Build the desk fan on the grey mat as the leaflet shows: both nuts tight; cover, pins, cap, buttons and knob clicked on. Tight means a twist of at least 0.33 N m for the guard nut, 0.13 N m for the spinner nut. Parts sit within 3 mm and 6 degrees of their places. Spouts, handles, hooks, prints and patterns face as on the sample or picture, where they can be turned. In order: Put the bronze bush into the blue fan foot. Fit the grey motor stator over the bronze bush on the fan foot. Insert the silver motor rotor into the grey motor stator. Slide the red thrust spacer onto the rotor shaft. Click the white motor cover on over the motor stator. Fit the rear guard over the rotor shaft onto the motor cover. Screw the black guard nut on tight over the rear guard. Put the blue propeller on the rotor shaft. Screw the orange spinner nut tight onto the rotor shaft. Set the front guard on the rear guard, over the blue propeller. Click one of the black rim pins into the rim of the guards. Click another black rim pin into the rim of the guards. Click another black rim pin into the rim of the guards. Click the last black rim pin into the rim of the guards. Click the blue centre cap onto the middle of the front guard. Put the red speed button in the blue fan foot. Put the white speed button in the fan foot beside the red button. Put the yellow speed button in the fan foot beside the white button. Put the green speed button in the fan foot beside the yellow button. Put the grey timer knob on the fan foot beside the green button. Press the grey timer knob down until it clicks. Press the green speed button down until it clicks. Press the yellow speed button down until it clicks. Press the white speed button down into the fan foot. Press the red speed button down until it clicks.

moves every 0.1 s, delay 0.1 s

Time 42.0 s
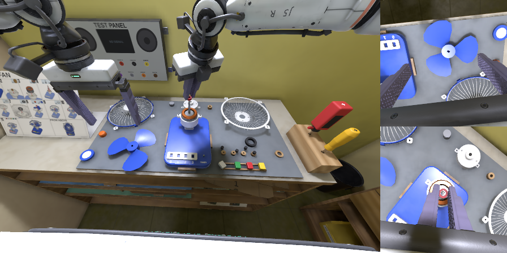C550 R496576349483593533588500547016e574506292 L440574315500600500400500499128e380508271

R500521500
R500524500
R499524500
R500522500e498506503
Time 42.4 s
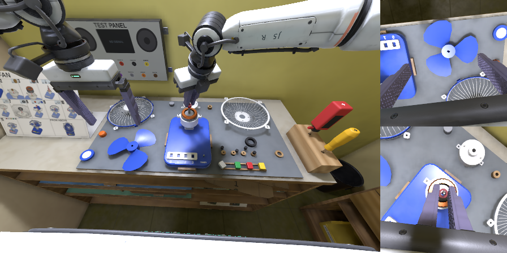C550 R496586349483593533588500547016e573510294 L440574315500600500400500499128e380508270

R500519500
R500514499
R500509499
hold
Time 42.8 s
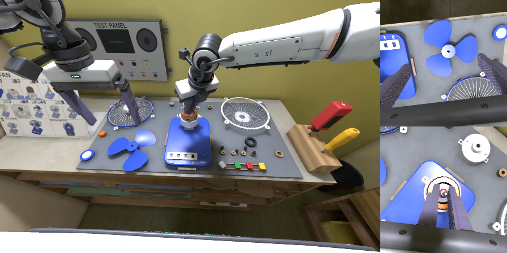C550 R496593349483593533588500547016e573512295 L440575315500600500400500499128e380508271

hold
hold
R500502500500500500510 L500500500500500500460
L500500500500500500460
L500500500500500500460
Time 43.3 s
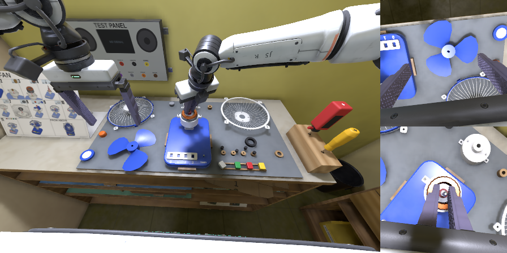C550 R496593349482593534588500547016e573512295 L440575315500600500400500499128e380508271

hold
L500500500500500500460
L500500500500500500460
L500500500500500500465
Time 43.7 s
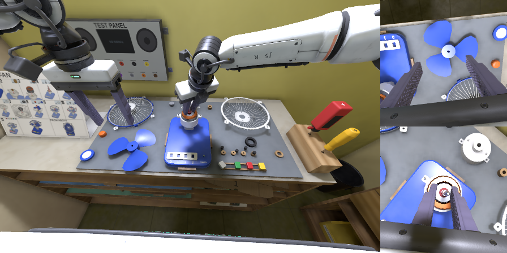C550 R496593349482593533588500547026e573512295 L440575315500600500400500499063e380508271

hold
hold
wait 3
L501497502
L503492504
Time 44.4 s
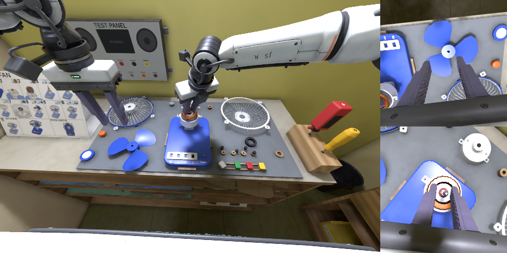C550 R496593349482593533588500547026e573512295 L440574315500600500400500499049e380508271

R501497499 L510488512502501500500
R502491497 L519486523504503500500
R504481494 L527488533506506500500
R506470490 L532493539508508500500
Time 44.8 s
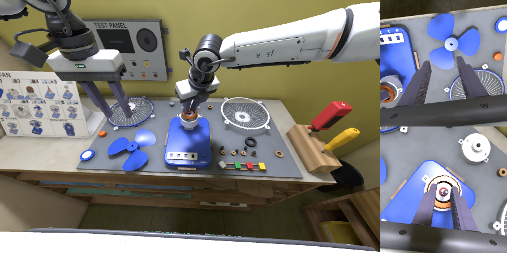C550 R496590348482593533588500547026e575510293 L446569323500600503400500502049e388504277

R512465488499501500500 L534498541510509499500e529493520
R522467489499503499500 L534502542511509499500
R531476492498507499500 L535505543511510498500
R536489496496512499500 L535509543511510497500
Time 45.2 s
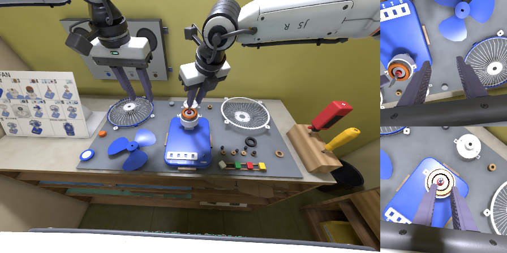C550 R504576343484593533590500544026e583503288 L461568341502598517401500516049e401503286

R537499500495516498500e514494491 L534512542511509497500
R536503501495517498500e511494492 L533514541511509497500
R534503500496517499500 L533517540511510497500
R533505500496517499500 L532521539511510496500
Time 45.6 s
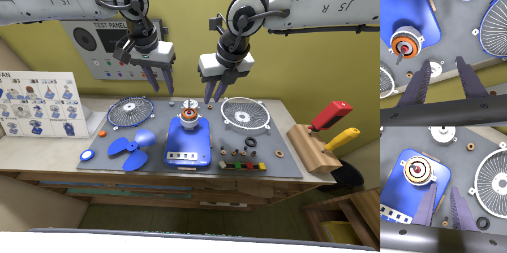C550 R520575343493595530598500521026e589501284 L476574359510595531405500530049e411508294

R533505501495517499500 L530526538510509496500
R533505501495517499500 L527530536510509496500
R532506500495517500500 L524533531509509496500e513523510
R532507500496517500500 L519535525508507496500e510523508
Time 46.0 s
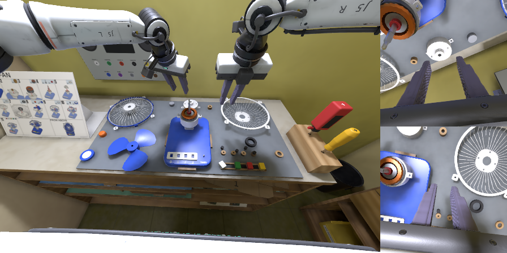C550 R534577343501597524600500495026e594502282 L489586375520589542410500543049e419518300

R532507500496517500500 L514534519506505497500e510521507
R532507500496517501500 L508530513e508520505
R531508500496516501500 L504522509502501499500e506515504
R531509500495516501500 L503514505
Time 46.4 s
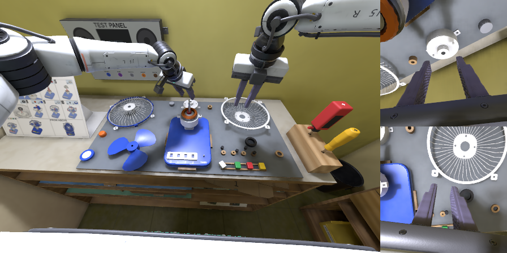C550 R549580343505598517595501469026e599504280 L495600383525585546413500549049e423527303

R531509500495517502500 L502507503
R530509501496517502500
R530510501497517502500
R529511500497517502500
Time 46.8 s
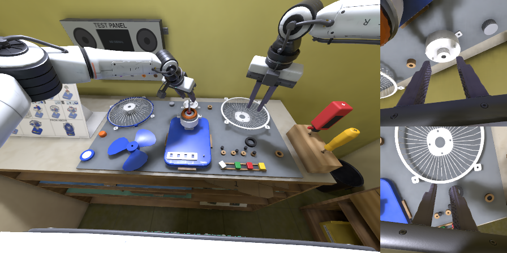C550 R562584344505600508584500446026e604508278 L496603384526585546413500549049e424528303

R529511500497516503500
R529512501496516503500
R529515501497516503500
R529518502498514502500e508508496
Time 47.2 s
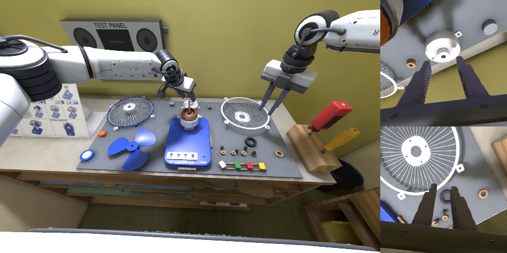C550 R575590344502600502568500426026e609513276 L496603384526585546413500549049e424528303

R525520502498510501500
R517520501499505501500
R508518500
R503513500
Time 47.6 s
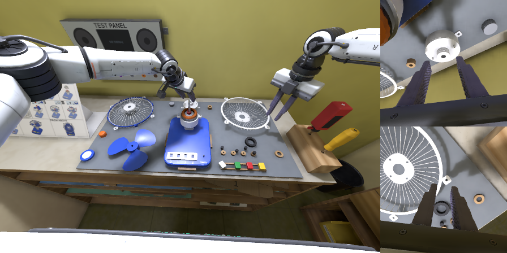C550 R584599344499600500558500418026e611517276 L496603384526585546413500549049e424528303

R500507500
R500503500
hold
hold
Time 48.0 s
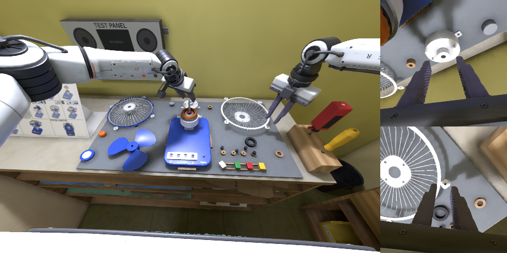C550 R585601344500600500558500418026e611518276 L496603384526585546413500549049e424528303

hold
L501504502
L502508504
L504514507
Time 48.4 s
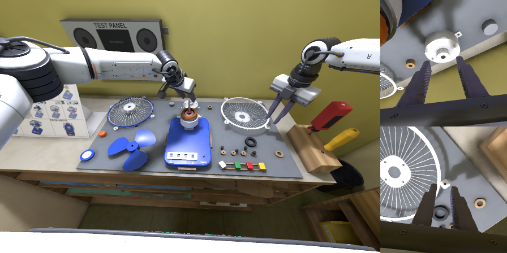C550 R585601344500600500558500418026e611518276 L496604385526585546413500549049e425529304

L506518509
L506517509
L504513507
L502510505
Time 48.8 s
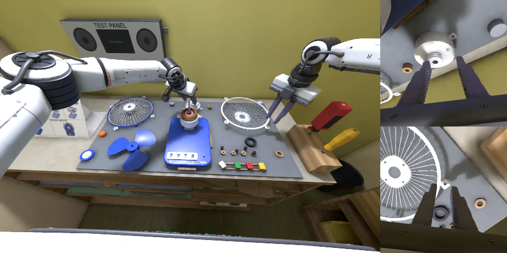C550 R585601345500600500558500418026e611518276 L498610389526584547413500549049e430535305

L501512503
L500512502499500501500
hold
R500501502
